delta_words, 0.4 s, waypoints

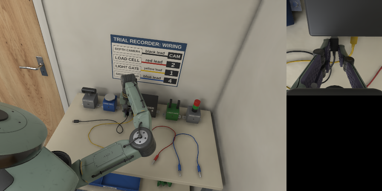R -36 878 824, 0 100 0, 99 0 -13, 16. Base. Camera 933, 4 66 75, 100 -7 0

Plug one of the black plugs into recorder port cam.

R away 8 tipaway 0 close 16 B500500500
